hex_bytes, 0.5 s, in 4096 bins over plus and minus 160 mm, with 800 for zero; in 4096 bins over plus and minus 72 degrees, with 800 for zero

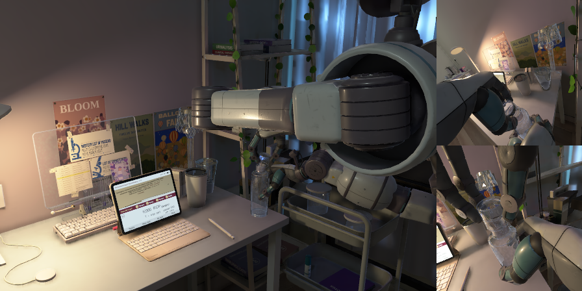R 154 625 1457, -72 68 -12, -17 0 99, 57, tips 22 18 153, 29 95 154, 6 97 154. L 167 488 1448, -18 97 17, 98 18 0, 33, tips 22 -29 153, 30 -84 154, 6 -82 154. Camera 1459, 0 29 96, 100 0 0

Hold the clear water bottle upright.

7FF8007FF800800800A4A7ED7FD7FF8008008008008008008687A583E7797937FDD7A800800800800800800800800800
